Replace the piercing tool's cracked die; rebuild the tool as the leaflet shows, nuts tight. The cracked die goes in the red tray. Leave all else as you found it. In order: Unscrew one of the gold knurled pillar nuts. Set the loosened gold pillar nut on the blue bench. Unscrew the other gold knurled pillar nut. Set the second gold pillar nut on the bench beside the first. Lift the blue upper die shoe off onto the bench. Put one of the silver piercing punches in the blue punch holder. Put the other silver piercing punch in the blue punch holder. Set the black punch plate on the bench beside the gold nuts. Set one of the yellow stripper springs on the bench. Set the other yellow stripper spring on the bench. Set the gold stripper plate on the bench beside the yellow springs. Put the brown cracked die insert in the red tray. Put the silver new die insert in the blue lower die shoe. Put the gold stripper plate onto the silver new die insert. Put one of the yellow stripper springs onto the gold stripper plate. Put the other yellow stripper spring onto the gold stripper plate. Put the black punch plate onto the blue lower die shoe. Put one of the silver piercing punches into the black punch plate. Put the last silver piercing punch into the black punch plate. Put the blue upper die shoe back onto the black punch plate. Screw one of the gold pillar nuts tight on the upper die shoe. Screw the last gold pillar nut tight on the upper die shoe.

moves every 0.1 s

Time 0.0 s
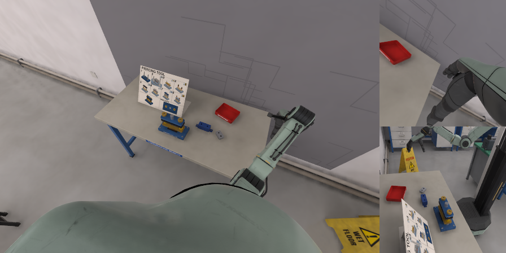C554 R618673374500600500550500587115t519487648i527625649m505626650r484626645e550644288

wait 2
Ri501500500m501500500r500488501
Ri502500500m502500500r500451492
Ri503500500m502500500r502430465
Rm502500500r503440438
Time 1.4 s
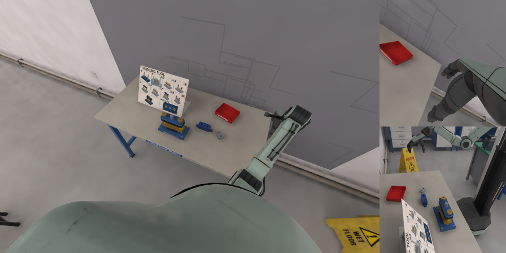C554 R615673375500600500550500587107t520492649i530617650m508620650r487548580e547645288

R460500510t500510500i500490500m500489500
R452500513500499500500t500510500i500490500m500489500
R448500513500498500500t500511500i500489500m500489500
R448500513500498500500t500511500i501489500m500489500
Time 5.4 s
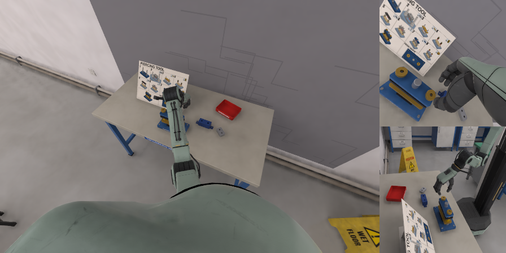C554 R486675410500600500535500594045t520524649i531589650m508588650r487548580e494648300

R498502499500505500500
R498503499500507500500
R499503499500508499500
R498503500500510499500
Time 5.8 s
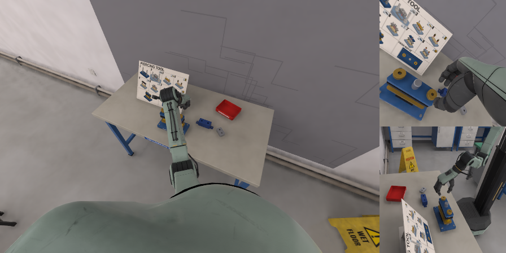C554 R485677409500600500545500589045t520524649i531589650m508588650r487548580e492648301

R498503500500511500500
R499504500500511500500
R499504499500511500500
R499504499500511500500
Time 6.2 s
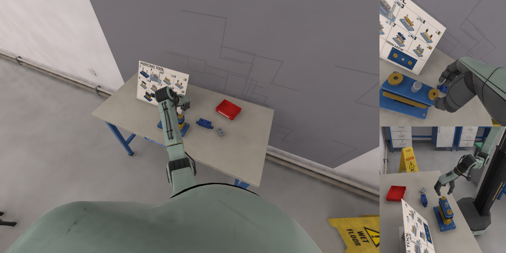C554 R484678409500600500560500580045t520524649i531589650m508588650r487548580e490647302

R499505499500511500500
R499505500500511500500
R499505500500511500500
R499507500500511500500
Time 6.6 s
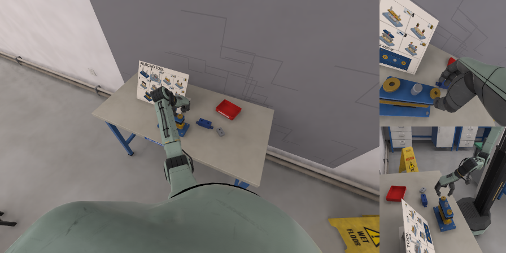C554 R484681409499600500573500568045t520524649i531589650m508588650r487548580e488645304

R500509500500510499500
R500514500500507499500
R500519499500503500500
R500517499
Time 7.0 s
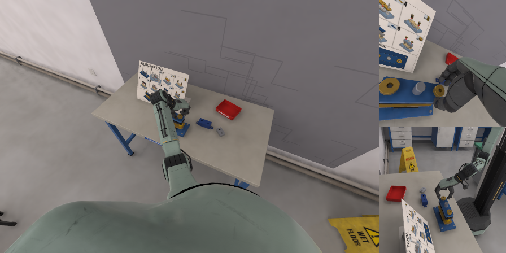C554 R484688409500600500579500562045t520524649i531589650m508588650r487548580e486644305

R500511500500500500500
hold
R500501500
hold
hold
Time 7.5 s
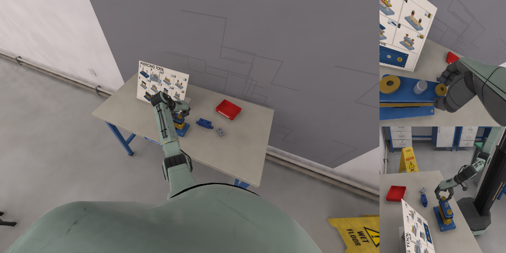C554 R484690409500600500579500562045t520524649i531589650m508588650r487548580e486644305

Rt500502500i500498500m500498500
Rt500505500i500495500m500495500
Ri500495500
Rt500504500i500495500m500495500
Rt500504500i500495500m500495500
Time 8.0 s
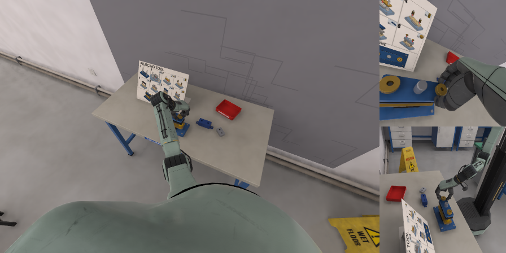C554 R484690409500600500579500562034t520529649i531583650m508582650r487548580e486644305

Ri500495500m500495500
Rt500504500i500494500m500495500
Rt500504500i500499500m500495500
Rt500507499i499495499m500497499r500500499
Rt502524493i498487496m500489495r500500497
Rt504539484i497479493m499482491r500500496
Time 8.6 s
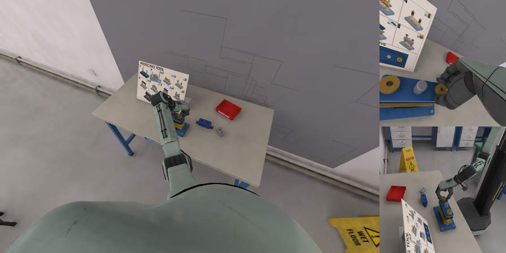C554 R484690409500600500579500562026t520533649i531579650m508578650r487548579e486644305

Rt503532488i498483494m499485493r500500496
Rt504532488i498481494m499484493r500500496
R500499500500499500500t505537485i497478493m500481492r500500497
R500499500500493500500r500500497
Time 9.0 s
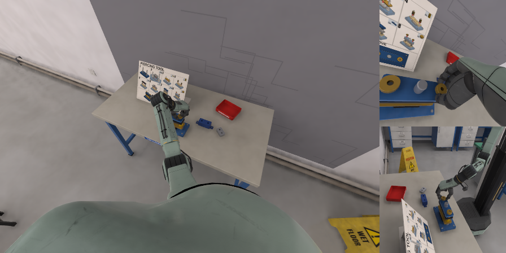C554 R484690409500600500578500562023t519535648i532578650m507577649r487548574e486644304

R500499500500485500500r500501497
R500499500500477500500r500501497
R500499500500471500500t504539484i496478492r500501497
R500500500500468501500t504541482i496477491m499480491r500501497
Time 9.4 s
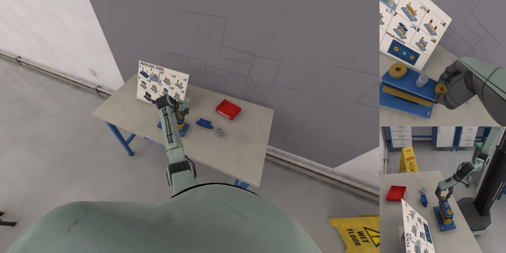C554 R484690409501600500554500584023t521535648i531578650m508576649r487549570e491649299

R500500500500468501500t504544480i496475491m499478490
R499500500500469500500r500502499
R499500500500470500500m500479490r499502499
R499500500500474501500
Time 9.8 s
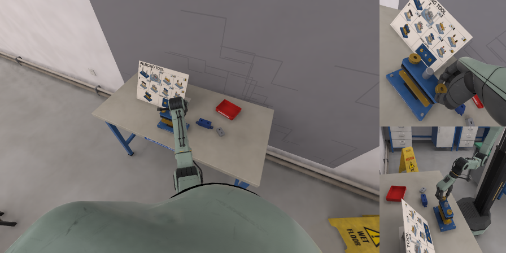C554 R484690409501600500508500600023t521535648i531577650m507576649r487551568e497652296

R499500500500481501500
R499500499500490500500
hold
hold
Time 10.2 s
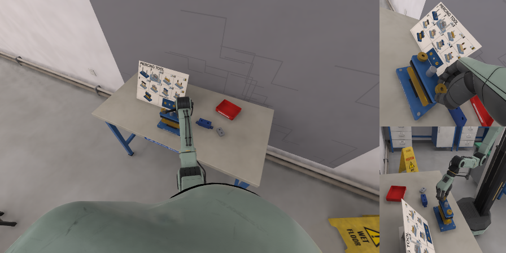C554 R484690409501600500490500599023t521535648i531577650m508576649r486552567e499652296

R502500504500506501500t502534487i497482494m499484493
R506500508500512501500t500512497i499494498m500494498
R509500511500514500500t500501500i500501500m500501500
R511500515500514499500t500501499i500502500m500502500
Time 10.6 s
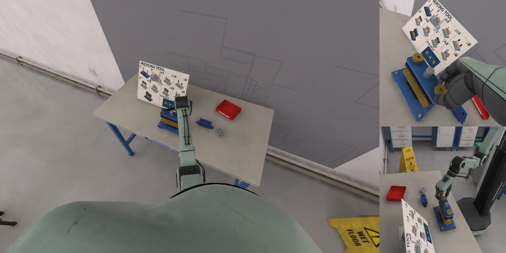C554 R485690411499600500500500600025t521531649i531576650m508574649r486552567e499651298

R512500516500515499500i500503501m500504501
R512501515501514499500t500509498i500503500m500503500
R509500517501509499500t501512498i500504500m500504500
R504499518t504510499i500506500m500507501r500498503
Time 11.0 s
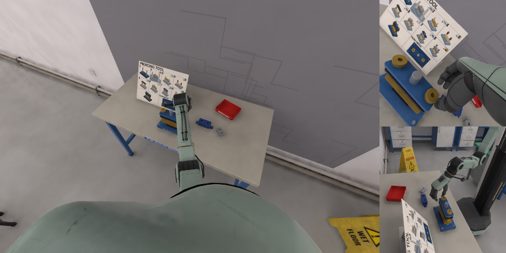C554 R490690417500600499520501598036t516523649i531579650m508578649r486552567e497648302

R497499518t506504499i500508500m500510501r501497507
R491500515t506497500i500510500m500511500r501497508
R485500509t505490501i500510500m500511500r501498507
R481500502t505486501i500508500m500508500r500500505
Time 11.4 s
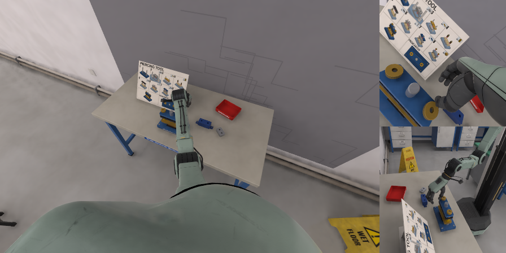C554 R487689423500600500520500598043t518529648i531591650m508591650r487548576e496643308

R482501494t505484501r500500504
R486502487t504482501
R495503481t501482501
R504502481t497485500
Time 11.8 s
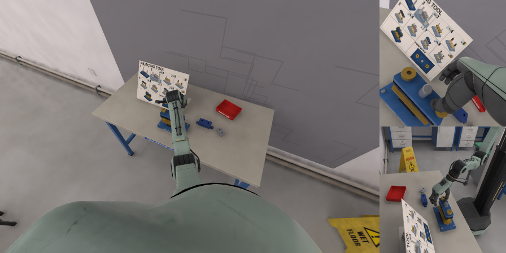C554 R482689420500600500521500598058t526518649i531595650m508595650r487548579e494645304

R512500486t496493500
R517500492t496501500
R517501499t496507500
R515500506t497509500
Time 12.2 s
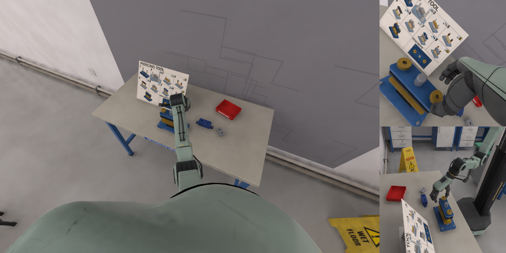C554 R488689415500600500521500598068t521508649i531595650m508595650r487548580e497648301

R510500512t498511500
R505499517t499512500
R496499518t502514500
R487499515t506513500
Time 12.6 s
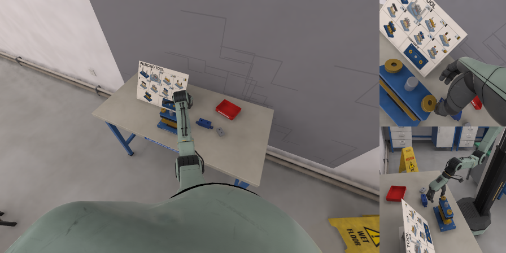C554 R490689421500600499521501598062t512514648i531595650m508595650r487548580e497645306

R481500508t509510500
R478500500t511504501
R480501491t511496501
R486502484t508490502
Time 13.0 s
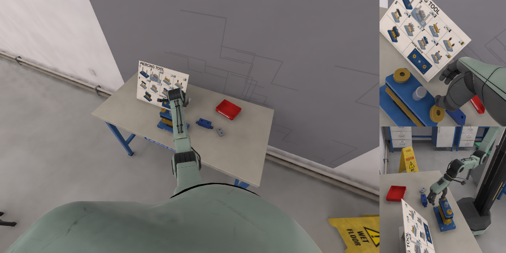C554 R483689422500600500520500598046t521530648i531595650m508595650r487548580e494643307

R498503481t504487501
R507502483t499486501
R515502488t495488500
R519501494t492491500
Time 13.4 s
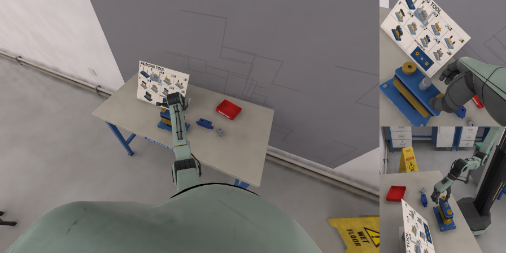C554 R484689416500600500521500598061t530515649i531595650m508595650r487548580e495648302

R521501502t490496500
R518500510t489502500
R510500515t491507500
R500500518t495510500
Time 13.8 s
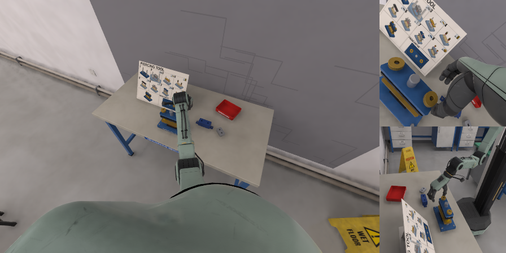C554 R491689418500600500521500598069t516507648i531595650m508595650r487548580e497646304

R490500515t500511500
R483499511t504510500
R480499504t510509501
R478500496t515505502
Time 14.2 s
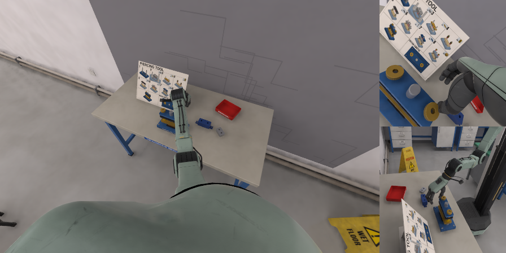C554 R487689423500600500520500598056t507520647i531595650m508595650r487548580e495643308

R480501488t515497502
R487503481t515489502
R500504479t509483502
R512503483t502483501
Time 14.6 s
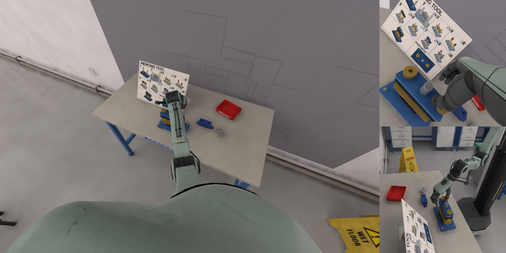C554 R483689417500600500521500598054t527522649i531595650m508595650r487548580e495646303

R519501491t498488500
R521501498t494493500
R518500507t493498500
R513500513t492504500
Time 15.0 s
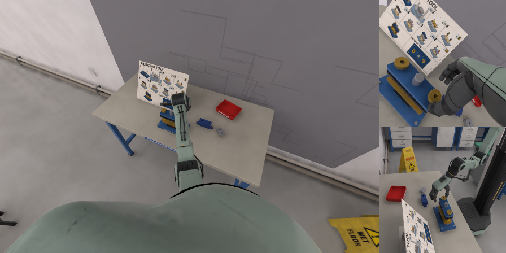C554 R489689415500600500521500598070t528506649i531595650m508595650r487548580e497648302

R505499517t492509500
R496500518t494514500
R487499515t500516500
R480499509t506516500
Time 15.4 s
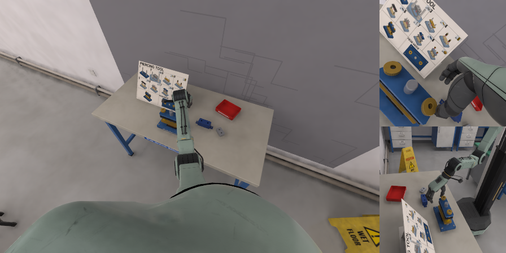C554 R489689422500600499520501598064t509512647i531595650m508595650r487548580e496644307

R478499501t511512501
R478500492t515505501
R484501485t515496502
R494503480t510488502
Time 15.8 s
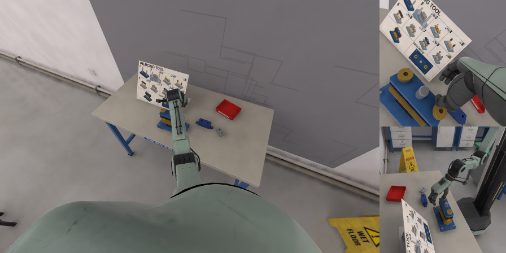C554 R482688420500600500520500598044t522532647i531595650m508595650r487548580e494644306

R507503482t504485502
R515503486t498484502
R512501493t494488501
R507501497t492492500
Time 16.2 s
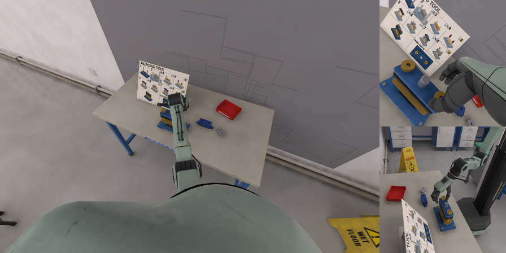C554 R485689415500600500521500598063t529513649i531595650m508595650r487548580e496648301

Rt491498500
Rt490501500
Rt492504500
R507499502t494506499
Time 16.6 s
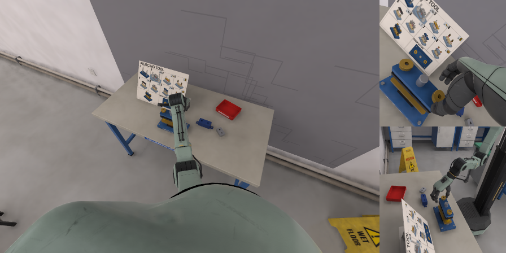C554 R486689415500600500521500598067t519510649i531595650m508595650r487548580e496648301

R514498504t496507499
R514498510t497509499
R509499515t500509500
R501500516t503508500
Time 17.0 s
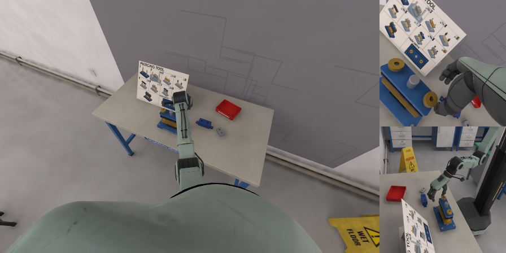C554 R491688419500600500521500598061t514515648i531595650m508595650r487548580e497646304

R493500514t505506500
R485499510t506505500
R480499505t508502501
R479500497t510498501
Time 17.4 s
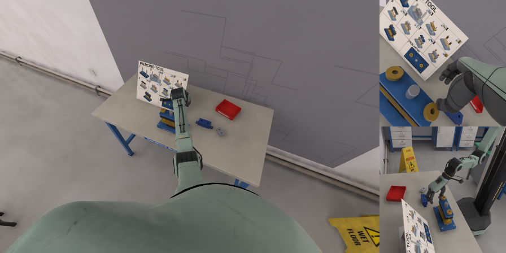C554 R486688423500600500520500598050t513526647i531595650m508595650r487548580e495642308

R482502489t511492502
R489503483t509487502
R498504480t504484502
R508503482t499484501
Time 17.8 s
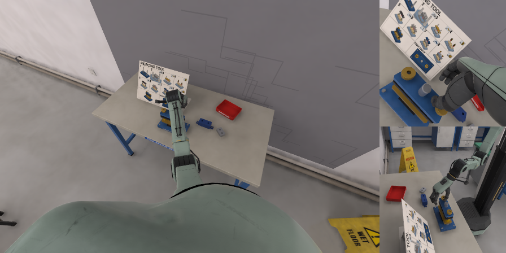C554 R482688418500600500521500598055t528521649i531595650m508595650r487548580e495646304

R513502486t495488500
R510500490t493494499
R504500492t492499499
R498500490t496504500
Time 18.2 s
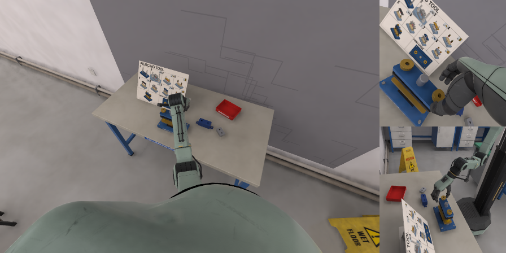C554 R485688414500600500521500598066t521510649i531595650m508595650r487548580e495649300

R496501487t498506500
R498500489
R499500493t500503500
hold
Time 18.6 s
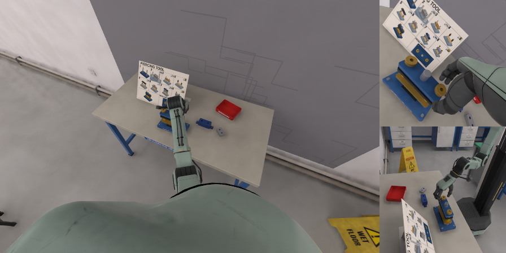C554 R485688410500600500521500598061t520515649i531595650m508595650r487548580e496651296

Rt500501500
R500500500
hold
Rt500502500i499498500m500498500
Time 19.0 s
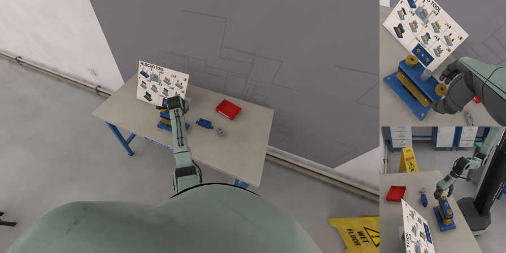C554 R484688409500600500521500598060t520516649i531595650m508595650r487548580e496651296

Rt500505500i499495500m500495500
Ri500495500m500495500
Rt500504500i500495500m500495500
Rt500504500i500494500m500495500
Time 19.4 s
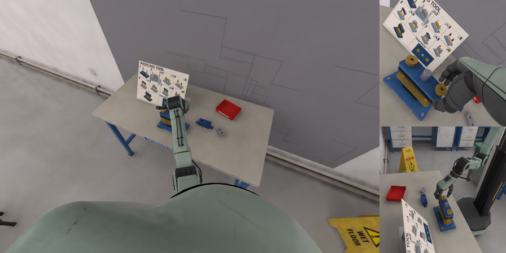C554 R484688409500600500521500598050t520521649i531590650m508590650r487548580e496651296

Rt500504500i500494500m500495500
Rt500504500i500494500m500495500
Rt500504500i500494500m500495500
Rt499504500i500494500m500495500
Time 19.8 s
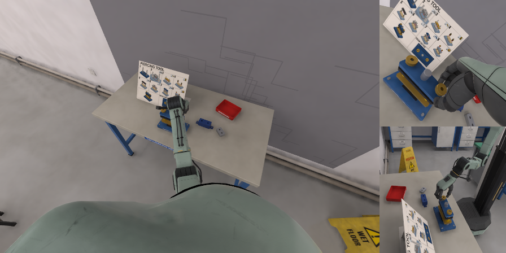C554 R484688409500600500521500598037t520526649i531581650m508583650r487548580e496651296

Rt499504500i500494500m500495500
Rt500504500i500499500m500495500
Rt500505500m500495500
Rt500505500m500499500
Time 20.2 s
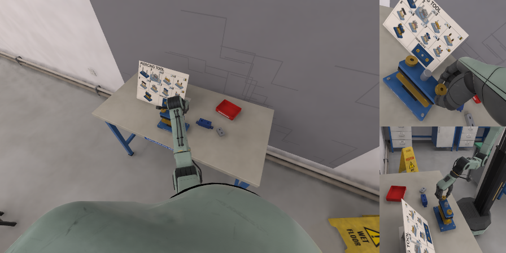C554 R484688409500600500521500598029t520531649i531580650m508578650r487548580e496651296

Rt500505500
Rt500503499i500496499m500497499
Rt501509497i499493498m500493497r500500498
Rt501515496i499489497m500489496r500500496
Rt501516496
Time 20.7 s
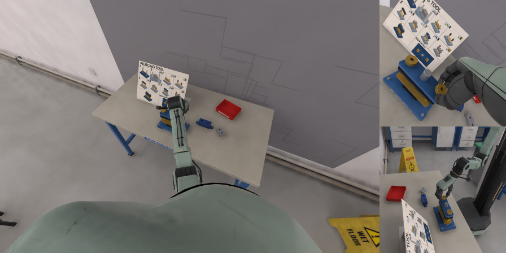C554 R484688409500600500521500598026t519533648i531579650m508577650r487548577e496651296

Rt501514497i499492498m499492497r500500496
R499498499t502517496i498491498m499491497r500500497
R499494499t502517495i498490497r500500497
R500488499m500490496r500501497
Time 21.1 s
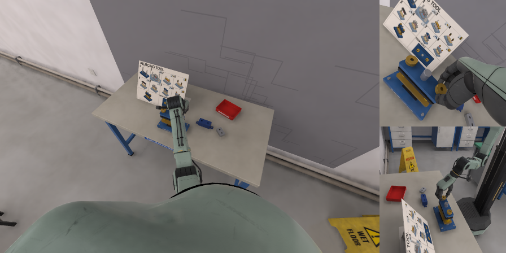C554 R484688408500600499521501598025t519534648i531580650m508578650r487549573e496651296

R501480499r500501497
R502474499
R506480495t502516496i498487497m500492497r500501497
R513497490500502500500i500497500m500497500
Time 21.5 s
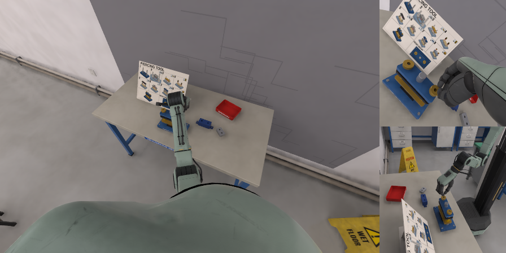C554 R487680408500600500521500598000t521550644i529568647m508568646r487550569e496651297

R521512488500503500500t500503500i500498500m500498500
R528521485500503500500t498487505i502506503m501504504r500498511
R532527481499505500500t498490505i501502503m501501504
R534529479500506500500t499494504i501501502m500500503
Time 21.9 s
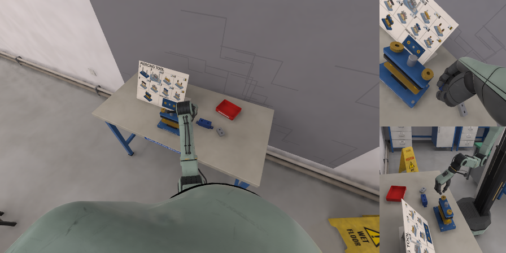C554 R499690400500600500528500596010t520541648i531571650m509569650r487548578e500656289

R535531479500506500500t500503501i500495500m500495500
R534532479500507500500t500506500i500494500m500494500
R534532479500507500500t500506500i500494500m500494500
R534531479500506500500t500505500i500494500
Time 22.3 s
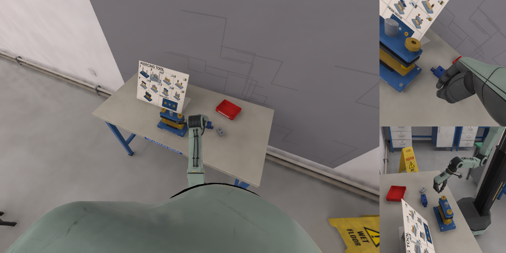C554 R512702391500600500536500593000t520547649i531565650m508563650r487548580e505661277

R532529480500505499500t500504499i500497499m500497499
R529526482500504499500t501511496i499494498m499495497r500501497
R522522487500503500500t501514495i498493497m499494496r500500496
R516519491500503500500t502519493i498490496m499491495
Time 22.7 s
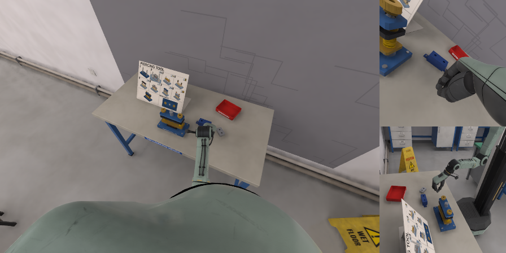C554 R526715383499600500543500590000t520551648i531561650m508561649r487549576e507663269

R510515495r500500497
R504511497r500500497
Rm499492496r500500497
Rr500500497
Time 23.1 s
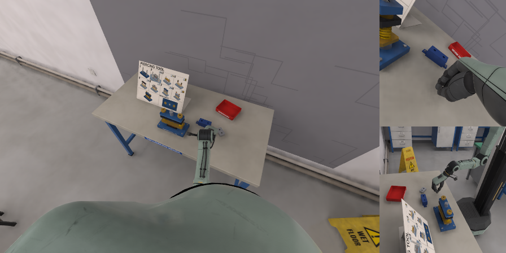C554 R528719382500600500544500590000t520552648i532561649m508561649r487548573e507663268

R500500500i497492497r500501497
Rr500501497
R500499500t501515494m499493496
R499494500t501505497i499500499m500501499r500499501
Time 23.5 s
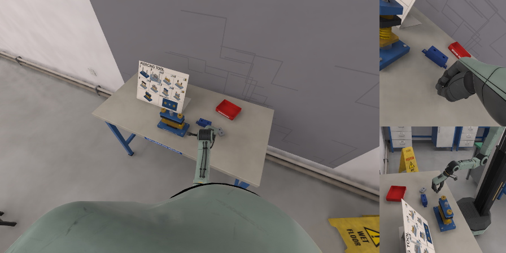C554 R528719382500600500544500590000t520552648i531561650m508561649r487549570e507663268

R498489501t500486501i500515501m501516501r500499506
R493481504500499500500t500473501i500524501m501524501r500499507
R487472508500497500500t499473502i500522501m500524501r500499507
R479468513500496500500i500515499r500500505
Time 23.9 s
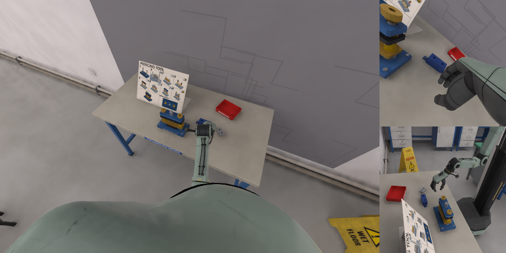C554 R523709385500600500541500591038t519527649i531585651m508585650r487548578e507663269

R472467518500495500500i500506499
R468467520499494500500
R466469521499494500500
R465470522500494500500
